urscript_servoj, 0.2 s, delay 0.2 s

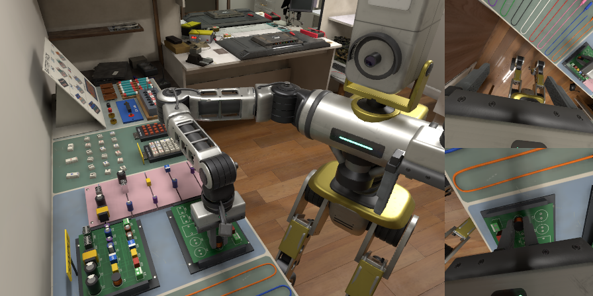R joints 90 48 -92 118 -91 89 5, 381 -167 35, 0 0 -100, 91 -42 0, 18. L joints 155 36 -121 95 139 -99 49, 361 180 327, 0 0 -100, 0 -100 0, 110. Torso joints 329. Base. Camera 742 162 639, -62 -54 -57, -66 75 0
servoj([1.5749, 0.8382, -1.6008, 2.0602, -1.5800, 1.5481, 0.0890]) # right
rq_move(214) # right
servoj([2.6990, 0.6328, -2.1133, 1.6661, 2.4344, -1.7361, 0.8561]) # left
rq_move(0) # left
set_torso([0.329])
set_base([0.000, 0.000, 0.0000])

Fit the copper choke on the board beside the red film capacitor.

servoj([1.5626, 0.8386, -1.6077, 2.0603, -1.5944, 1.5378, 0.0890]) # right
rq_move(255) # right
servoj([2.6983, 0.6321, -2.1134, 1.6650, 2.4341, -1.7361, 0.8555]) # left
